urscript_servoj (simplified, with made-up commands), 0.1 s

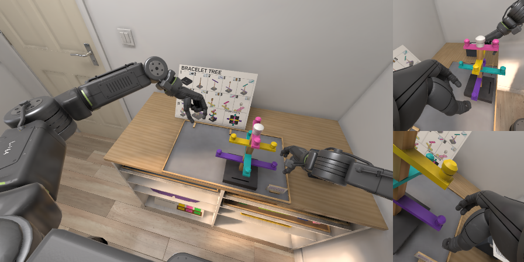R joints 86 61 -111 119 33 -52 87, 508 -209 167, 6 12 -99, 100 -2 6, 58, tips 13 5 104, 20 77 105, 6 75 105, -8 34 55, -18 33 50. L joints 76 48 -74 90 115 -63 -7, 523 119 296, -38 -32 -87, -64 77 0, 18, tips 13 -18 105, 13 -61 105, 5 -37 62, -8 -34 55, -18 -33 50. Torso joints 804. Base. Camera 132 21 673, 65 17 -74, 26 -97 0
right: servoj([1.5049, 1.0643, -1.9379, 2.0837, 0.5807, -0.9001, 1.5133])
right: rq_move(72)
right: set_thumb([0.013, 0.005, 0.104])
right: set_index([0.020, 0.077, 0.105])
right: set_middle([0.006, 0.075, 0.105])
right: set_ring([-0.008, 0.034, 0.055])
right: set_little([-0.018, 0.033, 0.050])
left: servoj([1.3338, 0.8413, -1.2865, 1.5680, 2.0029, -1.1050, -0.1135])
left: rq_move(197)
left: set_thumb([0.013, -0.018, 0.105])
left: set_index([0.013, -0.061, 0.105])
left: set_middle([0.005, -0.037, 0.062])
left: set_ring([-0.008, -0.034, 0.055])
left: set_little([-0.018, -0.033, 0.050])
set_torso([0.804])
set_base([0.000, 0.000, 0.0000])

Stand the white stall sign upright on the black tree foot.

right: servoj([1.3919, 1.2578, -1.9305, 2.0943, 0.4883, -0.5848, 1.5680])
right: rq_move(142)
right: set_thumb([0.013, 0.018, 0.104])
right: set_index([0.020, 0.065, 0.105])
right: set_middle([0.006, 0.063, 0.105])
right: set_ring([-0.008, 0.033, 0.055])
right: set_little([-0.018, 0.033, 0.049])
left: servoj([1.3339, 0.8407, -1.2866, 1.5669, 2.0027, -1.1054, -0.1140])
left: rq_move(196)
set_base([0.000, 0.000, 0.0002])
